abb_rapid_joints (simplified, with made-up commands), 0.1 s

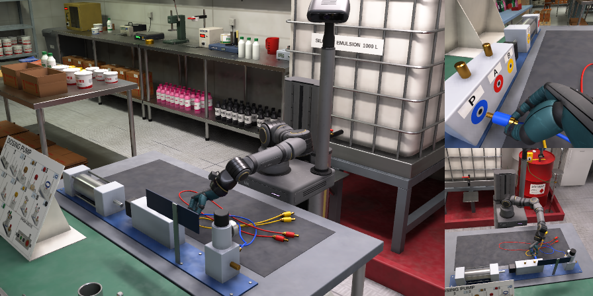R joints -69 79 -84 77 -131 -50 -64, 636 144 937, 70 16 -69, -2 -97 -25, 3, tips 13 28 105, 13 50 106, 6 38 53. Torso joints 528. Base. Camera 1548 1237 1696, -65 -68 -34, -72 70 -2
MoveAbsJ [-68.5,78.7,-83.8,77.4,-131.4,-49.8,-64.4], v10, fine, tool0;
g_MoveTo 3.1;
Set_thumb [12.9,28.3,104.5];
Set_index [13.1,50.0,105.7];
Set_middle [5.5,38.1,52.9];
Set_torso [528.3];
Set_base [0.0,0.0,0.0];

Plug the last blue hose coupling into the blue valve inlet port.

MoveAbsJ [-65.3,78.5,-83.5,72.9,-131.9,-52.3,-64.4], v200, fine, tool0;
g_MoveTo 0.4;
Set_thumb [13.7,37.2,102.3];
Set_index [14.3,40.8,102.7];
Set_middle [5.5,38.1,52.8];
Set_base [0.0,0.1,0.0];
